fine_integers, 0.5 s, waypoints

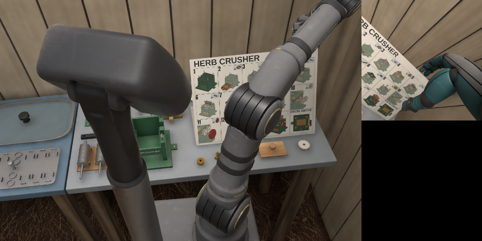R 428 -258 389, 0 0 -100, 100 0 0, 65, tips 13 0 105, 18 77 106, 3 78 105. Base. Camera -312 84 956, 66 0 -75, -6 -100 -5
42799,-25769,38862,22209,22210,-6,6521,1277,12,10461,1775,7749,10557,343,7836,10528,0,0,0

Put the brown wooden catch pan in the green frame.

42745,-25753,38845,22205,22210,-8,3478,1326,1515,10411,1772,6716,10519,346,6953,10486,0,0,0
